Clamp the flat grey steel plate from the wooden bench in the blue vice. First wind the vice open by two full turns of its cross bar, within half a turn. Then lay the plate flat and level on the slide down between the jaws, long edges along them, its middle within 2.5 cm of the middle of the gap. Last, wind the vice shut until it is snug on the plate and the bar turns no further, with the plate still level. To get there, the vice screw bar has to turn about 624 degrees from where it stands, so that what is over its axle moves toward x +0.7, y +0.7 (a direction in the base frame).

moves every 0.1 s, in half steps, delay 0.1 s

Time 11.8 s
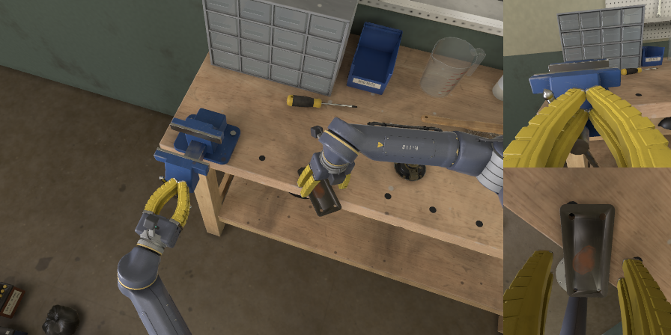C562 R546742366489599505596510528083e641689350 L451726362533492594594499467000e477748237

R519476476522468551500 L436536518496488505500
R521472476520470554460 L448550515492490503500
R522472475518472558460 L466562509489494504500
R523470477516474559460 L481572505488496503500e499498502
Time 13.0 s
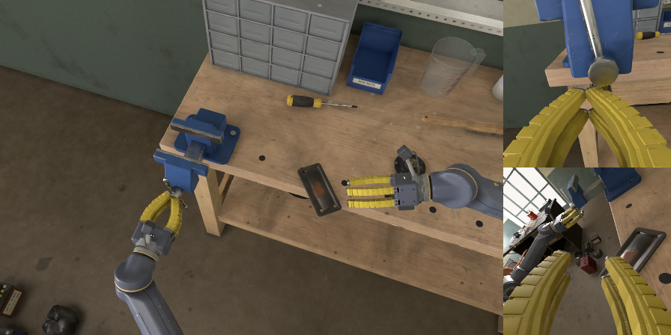C562 R560723353403523509523570568041e694715307 L447751362532507595595500468000e477750233

R521476496490524559500 L573478477504512500500
R516480498484530556500 L558460482507510499500
R511488500480538550500 L543444486510508498500
R508498501476544546500 L530432491512506498500
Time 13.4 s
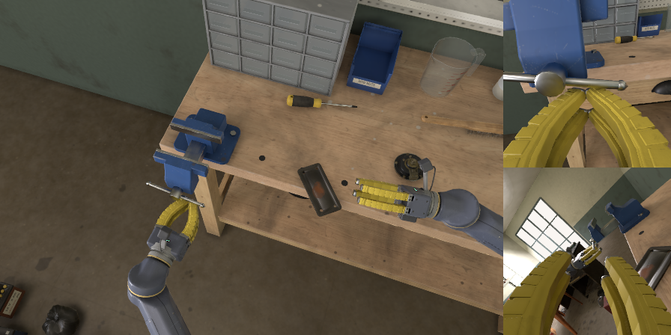C562 R564718352404487525505580559041e685739280 L460747357539505592592499461000e481753228

R502508501473546538500 L512426497511502496500e506500507
R498516499471546531500 L500416500512500497500e503496514
R492522499473540523500 L482430505512496498500
R487526499473536517500 L471452507509496500500
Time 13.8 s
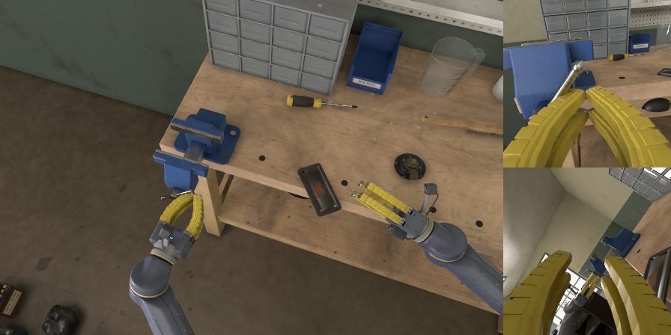C562 R564720352422473557500590543041e673752261 L462734357540498592592499460000e481752230

R487532494468536512500 L473466508507496499500
R482544490464540508500 L475480507504496500500
R477560483457542503500 L485492504
R471572477452540499500
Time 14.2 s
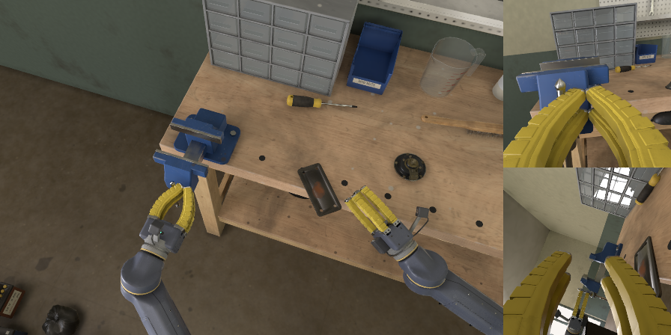C562 R561727351442484580501598521041e664756257 L457727358537493593593500463000e479751232

R470576474452536495500
R473572473454530491500
R476560474463520490500
R481546479471514492500
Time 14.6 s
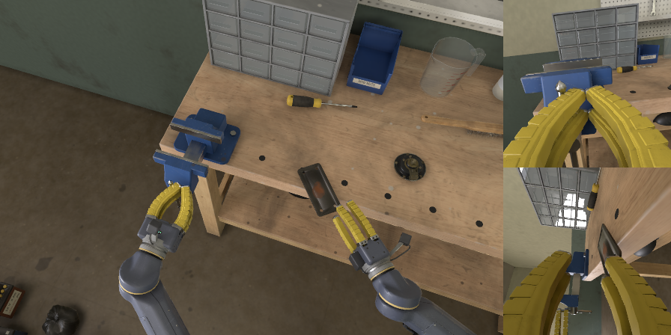C562 R555742345463514592506599488041e644762246 L456727358537493593593500463000e479751232

R490530489483508495500
R495512496492504499500
hold
hold
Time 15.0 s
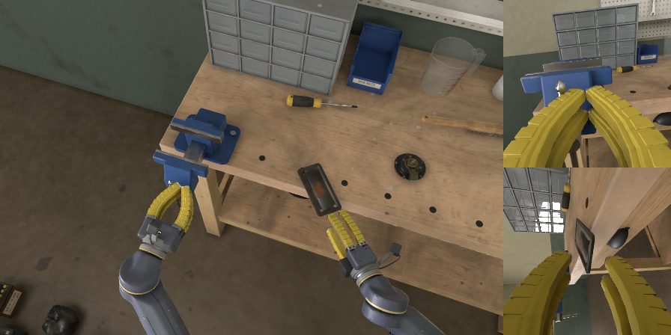C562 R553747343468524591508597477041e639762243 L456727358537494593593500463000e479751232

hold
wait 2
R501500503
hold
R502500501
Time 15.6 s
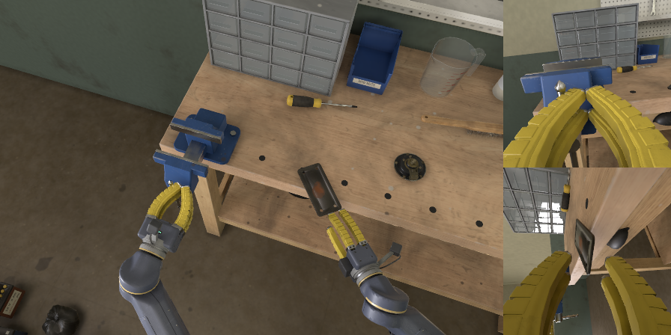C562 R553747343468524591508597477041e639762243 L456727358537494593593500463000e479751232

hold
hold
R495504515
R489506530
R485510546
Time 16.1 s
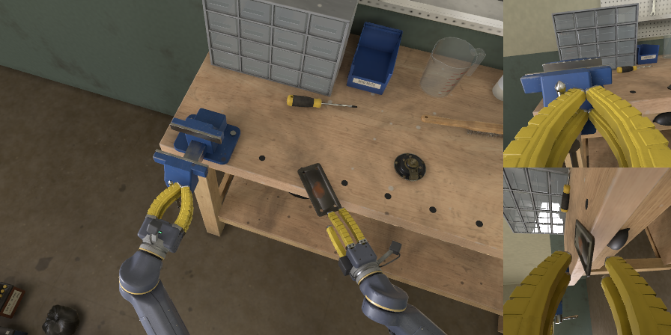C562 R552747346468524592508597477041e638763246 L456727358537494593593500463000e479751232

R483512549502498501500
R486512548
R489510541
R492508529
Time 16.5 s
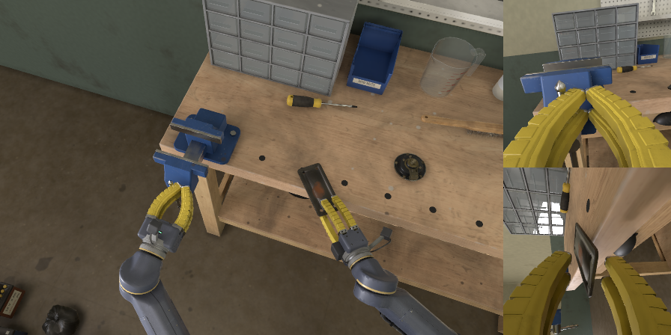C562 R549750356467523591508597478041e635763253 L456727358537494593593500463000e479751232

R493504521
R498502510
R498502504
hold
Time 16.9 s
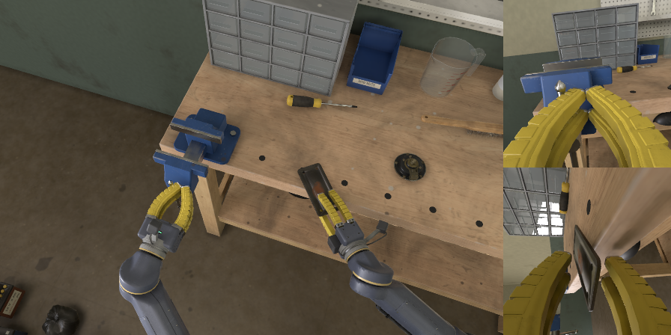C562 R548750358467523591508597478041e634762256 L456727358537494593593500463000e479751232

R498500499500500500460
hold
hold
hold
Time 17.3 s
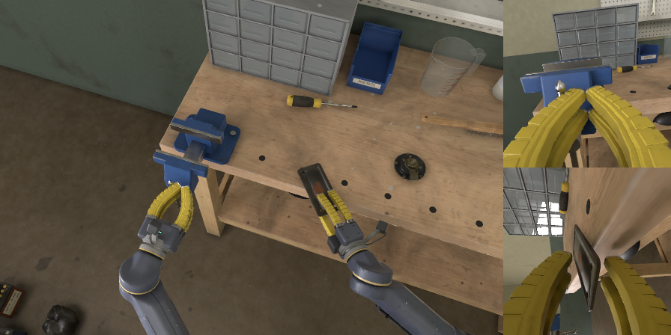C562 R548750358467523591508597478031e634762256 L456727358537494593593500463000e479751232

hold
hold
hold
hold
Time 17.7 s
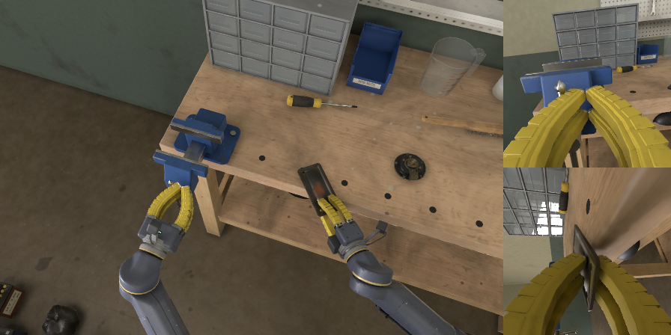C562 R548750358467523591508597478003e634762256 L456727358537494593593500463000e479751232

hold
hold
R500486500
R500470500
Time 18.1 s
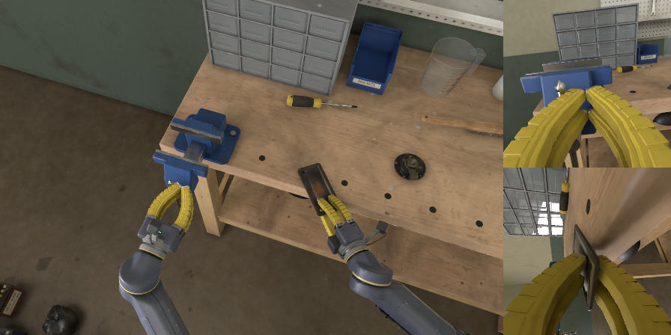C562 R548750358467523592508597478002e634762256 L456727358537494593593500463000e479751232

R500452500e491498520
R503440499500498500500
R515434496504486502500
R529436489509474504500
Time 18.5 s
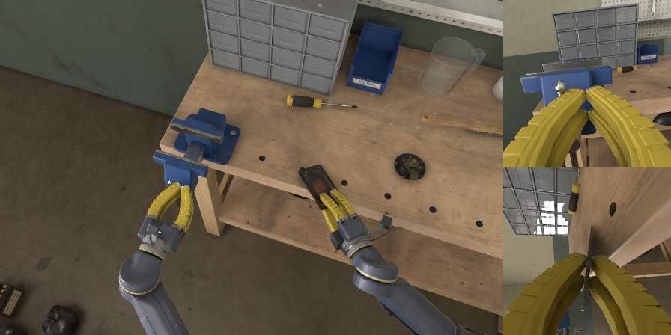C562 R549738358464523590509597479002e635762261 L456727358537493593593500463000e479751232

R539442486512462507500
R538446484514458508500
R534450486515456506500
R525452487513454506500
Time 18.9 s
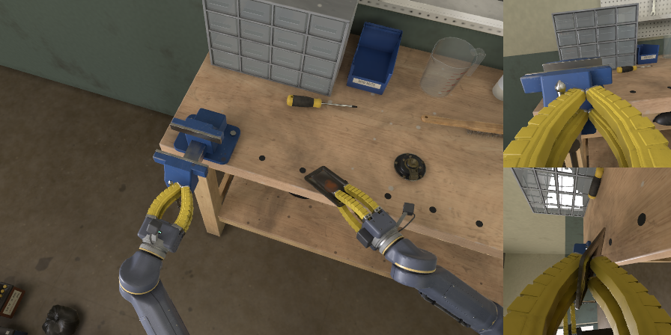C562 R556728355439514578509599489002e665752274 L456727358537493593593500463000e479751232

R515454491513454506500
R502456494513454506500
R480460502511454505500
R458466510509454504500
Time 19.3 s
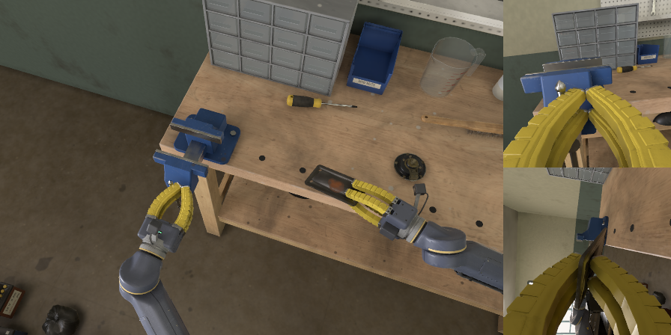C562 R557719353417506556507600499002e685733293 L456727358537494593593500463000e479751232

R435476520506462501500
R419486526503470499500
R409494530501480498500
R409500530498486499500
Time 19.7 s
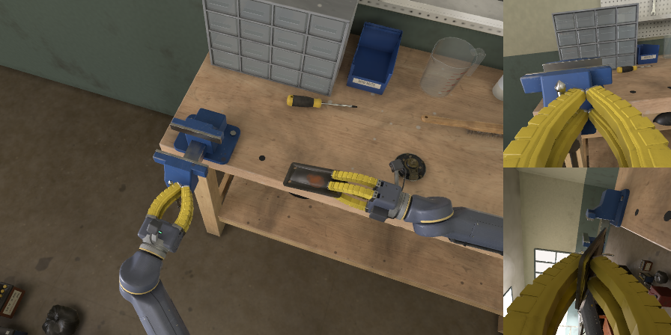C562 R541716358407505536507600503002e679721315 L456727358537494593593500463000e479751232

R407504529496492498500
R408506532494496498500
R406506531494498498500
R409508530494500498500
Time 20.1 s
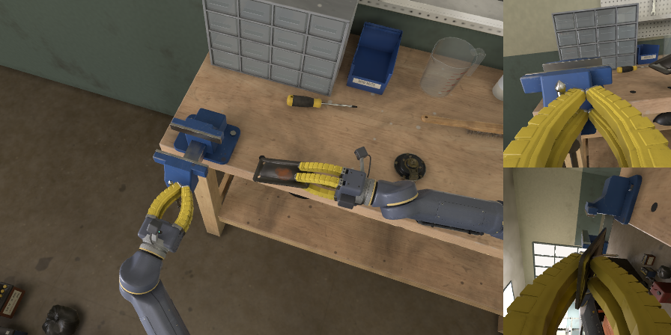C562 R522717364406508532509600501002e662720326 L456727358537494593593500463000e479751232

R416508529494502498500
R428508525
R444506519496502498500
R457504514
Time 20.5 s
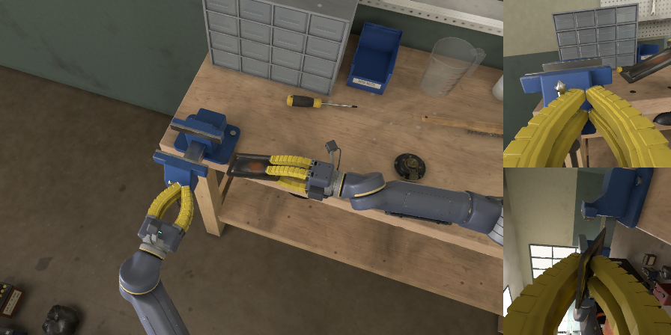C562 R507719369406511532510599497002e647720332 L456727358537494593593500463000e479751232

R477500508497502501500
R492500503
hold
hold
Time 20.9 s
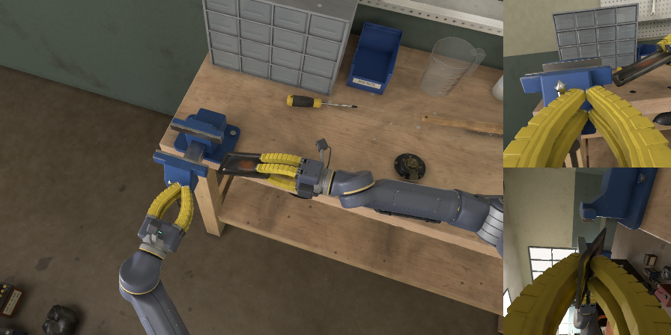C562 R504719370406511533510599496002e644720332 L456727358537494593593500463000e479751232

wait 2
R485500504
R467502512
R448502519
R442504523
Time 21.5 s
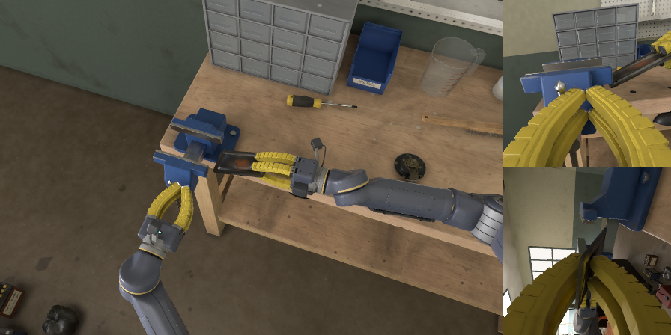C562 R498720372406511533510599496002e638720333 L456727358537494593593500463000e479751232

R438508521501498503500
R438510521
R443522521
R445530522
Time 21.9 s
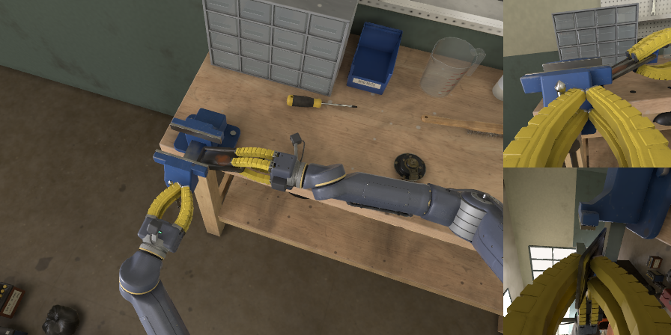C562 R486722376406510532509600496002e625719335 L456727358537494593593500463000e479751232

R447538521
R448538519
R454534515
R461530514
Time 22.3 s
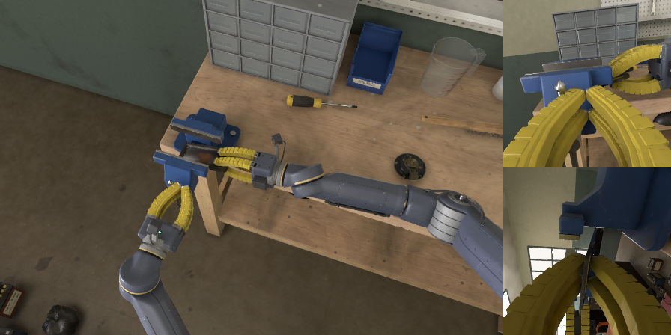C562 R475730380406509532509600497002e612719334 L456727358537494593593500463000e479751232

R469524511
R474518510
R480512506
R487510505
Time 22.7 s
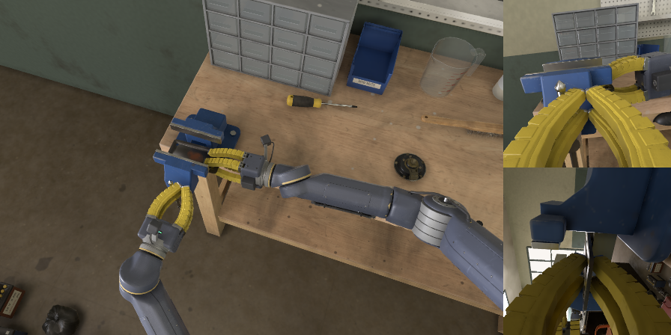C562 R469734382406509532509600497002e605719333 L456727358537494593593500463000e479751232

R493506501
R497502501499502497500
hold
hold
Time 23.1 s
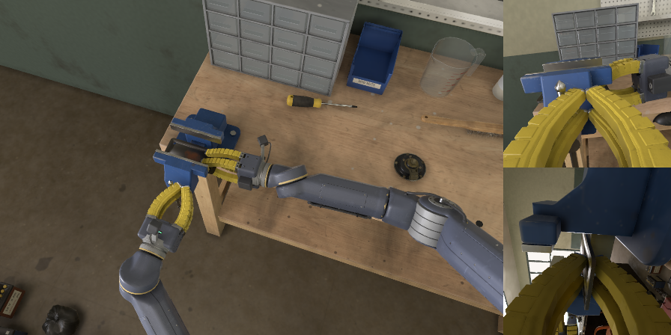C562 R468735382406510533510599497002e604719332 L456727358537493593593500463000e479751232

R500502500500500500524
hold
hold
hold
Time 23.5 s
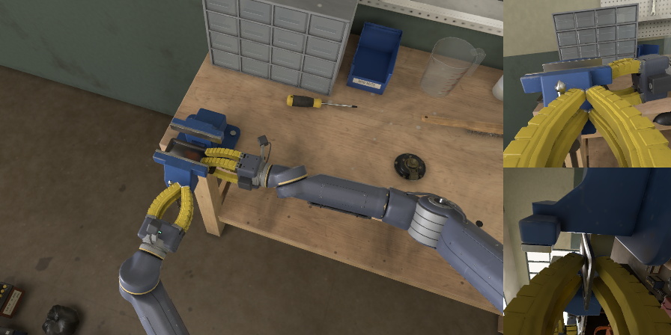C562 R468735382406510533510599497023e604719332 L456727358537494593593500463000e479751232

hold
hold
L503502499
L518516493497502501500
L534536486495506502500
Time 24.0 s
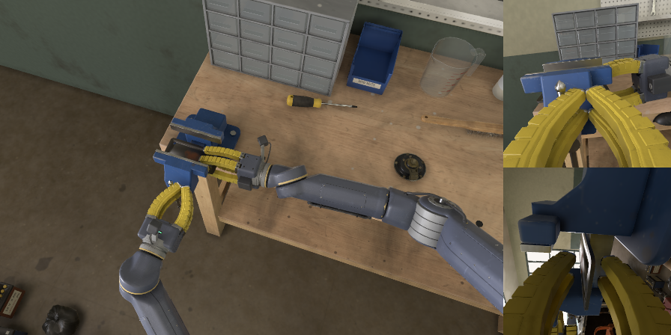C562 R468735382406510533510599497031e604719332 L457728358537494593593500463000e480752232

L534570486489506504500e514512478
R502500501 L517594492487502505500e512508483
R515498496 L478606510484496506500e496498500
R531496489 L434594526487490505500e477484523
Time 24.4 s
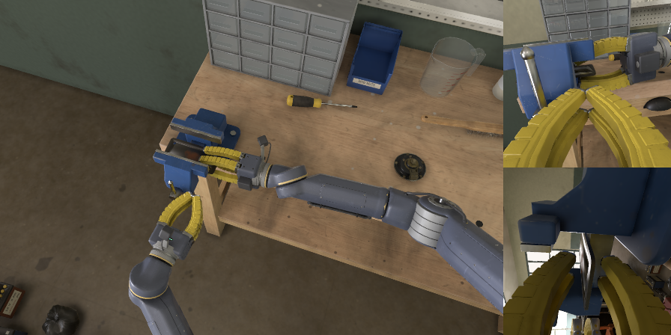C562 R469735382406510533510599497031e605719332 L462743356539502592592500461000e481753228

R546494485 L398548539492484503500e464472543
R556492481 L385500544500482500500e457464553
R569488477 L381448542505480498500e456462551
R573482473 L406402531509486493500e462466542
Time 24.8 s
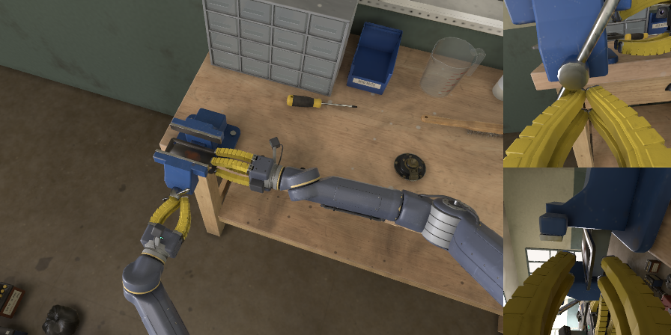C562 R480733379406511533510599496031e618723332 L444750363529505596596502471000e474747237

R575456472 L492374508515498491500e493490517
R569444477500498500540 L538366488518506493500e511506496
R551438478500498500540 L585384476514514493500e525518482
R544444484500500500540 L621468463502518494500e543532462
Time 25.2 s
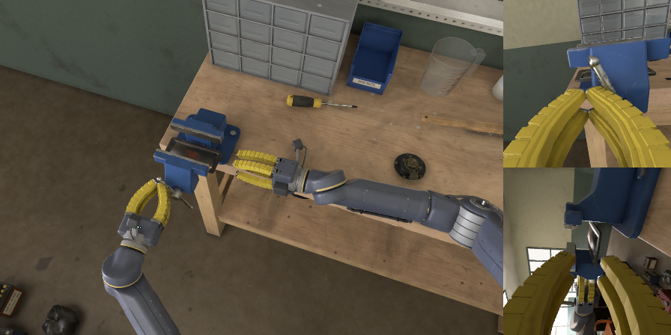C562 R493724374406511533510599497031e634720333 L442727363530494595595502470000e475748237

R529458489499500502540 L623534464495520496500e546534454
R524466491501498503540 L615580467488518497500e542530457
R513486499500498500540 L545620491483506504500e525518474
R502494501500500500540 L484630511483498504500
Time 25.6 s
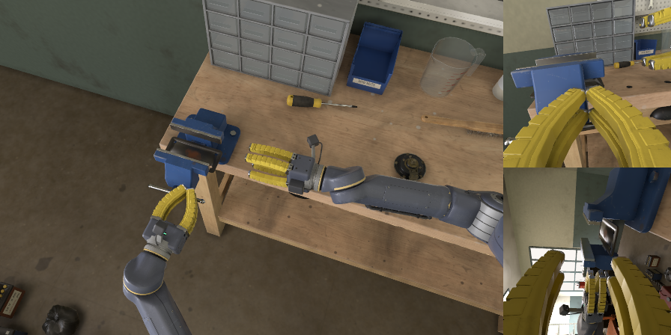C562 R500717372406510532510599496072e639718335 L461734358538498592592502462000e481752230

R500500500500500500532 L439622526482490501500
L397574542490484498500
R500500500 L384488546500482496500
L381444542504480495500e460462552
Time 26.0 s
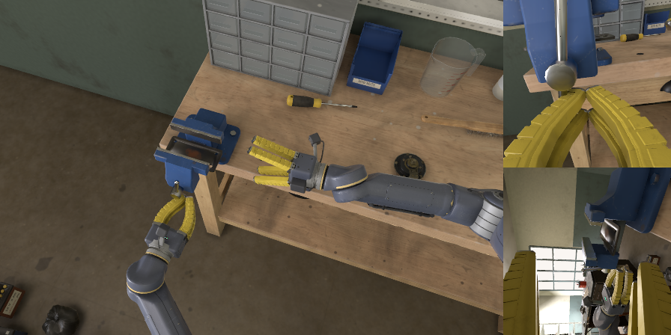C562 R500716371406510532510599497110e640718335 L452751363534505594594502466000e476749236

L423396526512490492500e473472536
R502498496 L497366503517500492500e496492514
L553372484517508492500e517512490
L593394471512514492500e529522478
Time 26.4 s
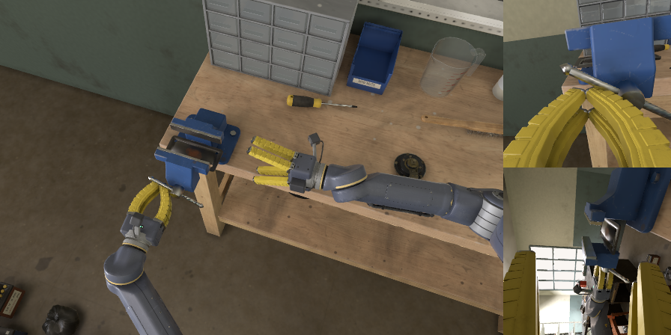C562 R499716372406511532510599496110e639718335 L439732366528495596596502472000e474746240

L621492461500518496500e543536456
L625538463494520498500e544534454
R503498499 L600592471487516501500e537528459
L538626493481506503500e519516476
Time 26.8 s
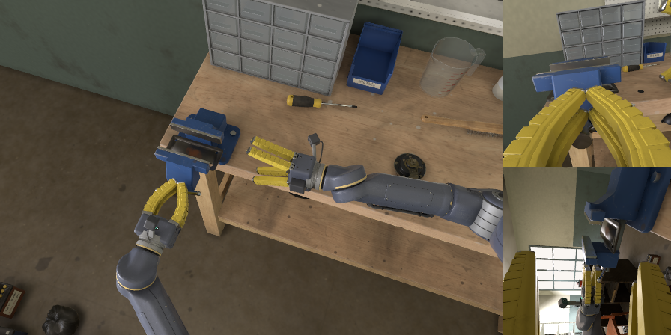C562 R500716372406510532510599497110e640718335 L461731359538496592592502462000e481752232

L473628512481496503500e495498502
R499500502 L432628525482490501500e482486523
L389558541492482499500
R500500500 L381486544500482496500
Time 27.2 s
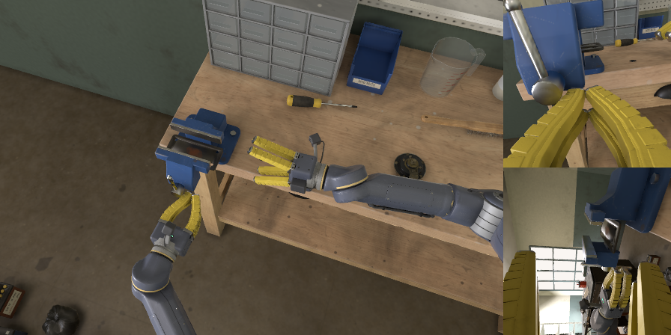C562 R500716372406510532510599496110e639718335 L455751363536505593593502464000e479750236

L388438537505482493500
L424392524510492491500e468470534
R503498497 L502358501517500492500
L558366486513510490500
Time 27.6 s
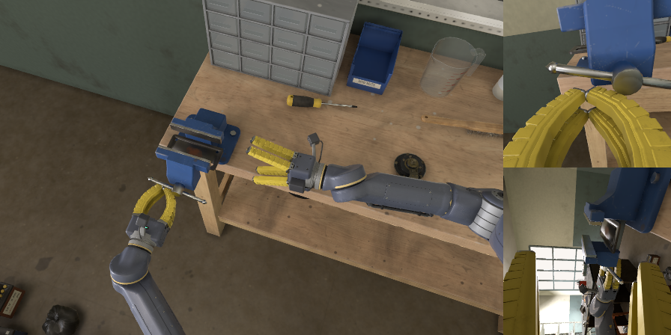C562 R499716372406510532510599496110e639718335 L438740367527499596596503473000e474746241

R502498501 L601420472506516492500
L621494463497518497500
R499498497 L621550463492520499500e545534456
L595600471487514501500e541530461
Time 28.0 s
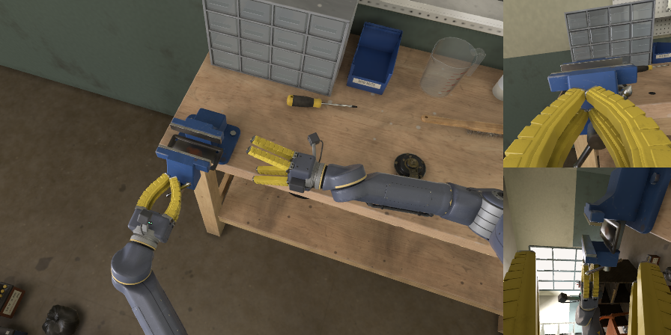C562 R499716372406510532510599497110e639718335 L456727362536494593593502464000e480751234

L521630496483504504500e514512482
L469634515481496505500e491494505
R498502504 L422618529480488500500e477482527
R498502504 L384554541490482498500
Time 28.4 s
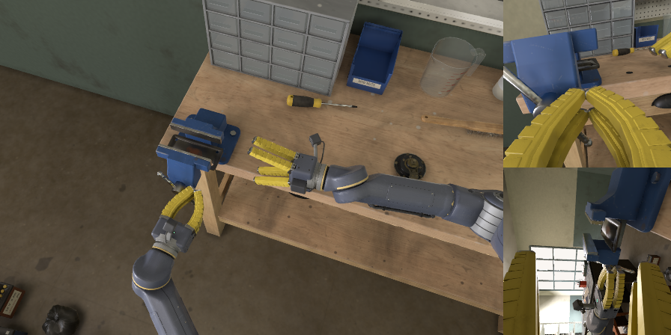C562 R500716372406510532510599496110e639718335 L459749363537505593593502463000e480751234

L383476543500482496500
L386432538505482493500
R496502500500500500500 L444388519513494490500e475476528
L503350499519500491500e498494510
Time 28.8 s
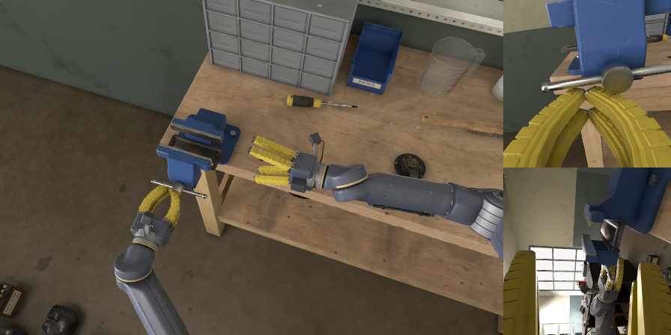C562 R499716372406511532510599496110e639718335 L441747369527503596596502473000e474745241

R502498496 L565358485515512491500e516510494
L607424470505516493500
R498500499 L618508464495518496500
L623552464490520498500
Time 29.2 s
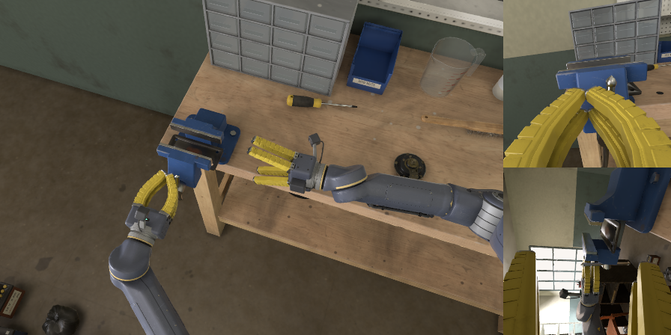C562 R499717372406511532510599496110e639718335 L450726365533493594595502467000e478749237

L583596479487514501500
L526608496486504503500e516512483
R498500499 L493600506486500503500e504502500
L482592505485498500500e499500502
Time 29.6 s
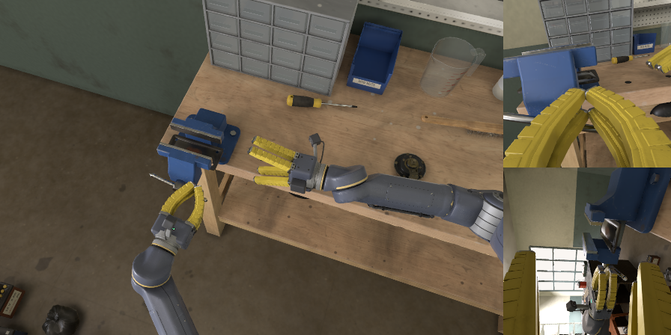C562 R500716371406510533510599497110e639718334 L463740363539501592592503461000e481751233

L479542504
R502500501 L488516502496498498500
hold
R502500501
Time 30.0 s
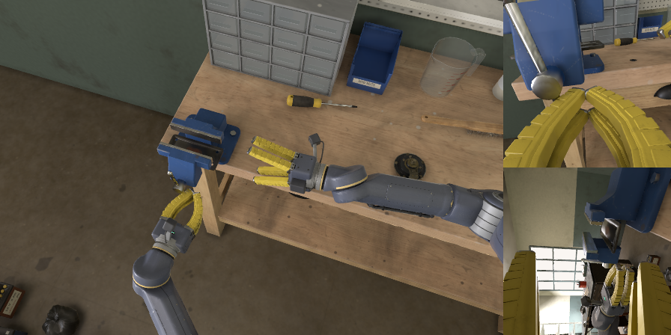C562 R500716372406510532510599496110e639718335 L460749363538505592592500462000e480751234

hold
hold
L489508504497498501500
L476516509497496501500
L461520514497494501500
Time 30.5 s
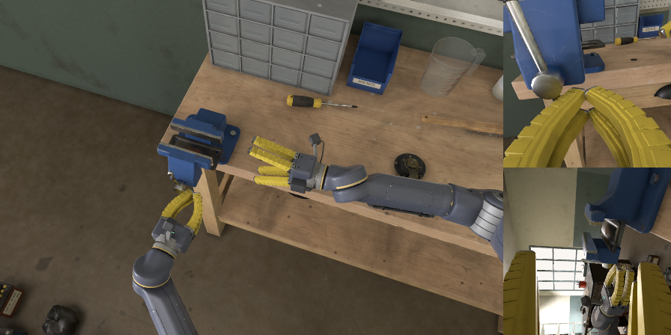C562 R500716372406510532510599497110e639718335 L459749364537506593593500463000e479750235

L458518517497492501500
L454514515497492501500
L456512511498492499500
L466504509
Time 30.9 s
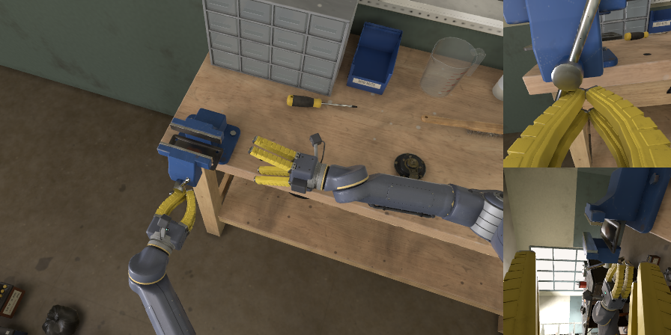C562 R500716372406510533510599496110e639718335 L453752367534508594594501466000e477748238

L473496506499496497500
L474494504500496500500
L474494504500496500500
hold
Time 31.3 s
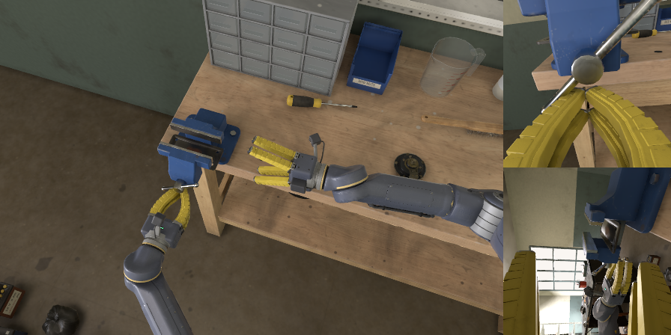C562 R500716372406510532510599496110e639718335 L450752368532508594595501468000e476748239

hold
hold
hold
L501496492501502498500
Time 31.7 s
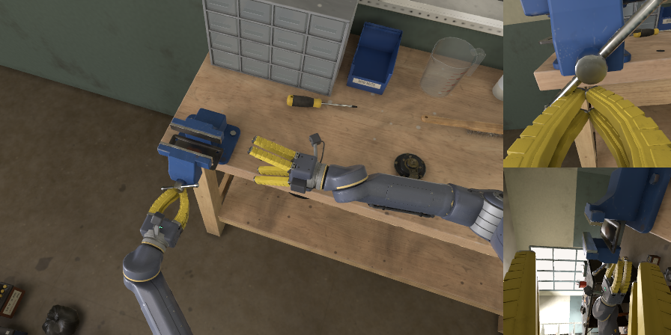C562 R500716372406510532510599496110e639718335 L450752368532508594595501468000e476747239

L515500480501506498500
L518498464e509516469
L510496448500502500540e511522455
R500500500 L495494441500500500540
